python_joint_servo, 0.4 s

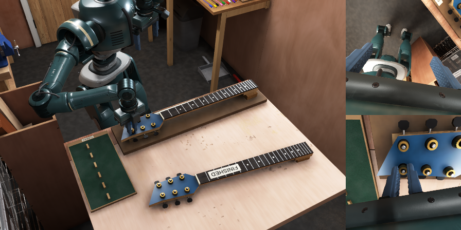R joints 64 69 -59 113 -96 100 57, 407 -333 1034, 0 0 -100, 28 96 0, 15. L joints 117 5 -75 100 -60 101 -79, 284 -52 1244, 0 0 -100, 0 -100 0, 110. Torso joints 462. Base. Camera 1034 -986 2036, -38 58 -72, 83 56 0
right.servo_j([1.123, 1.200, -1.022, 1.965, -1.668, 1.743, 0.995])
right.gripper.move(0.015)
left.servo_j([2.045, 0.092, -1.302, 1.739, -1.042, 1.768, -1.374])
left.gripper.move(0.110)
torso.move(0.462)
base.move(0.000, 0.000, 0.000)

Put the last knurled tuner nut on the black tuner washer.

right.servo_j([1.116, 1.198, -1.009, 1.964, -1.668, 1.750, 1.928])
right.gripper.move(0.010)
left.servo_j([2.049, 0.091, -1.299, 1.732, -1.039, 1.773, -1.377])
torso.move(0.460)
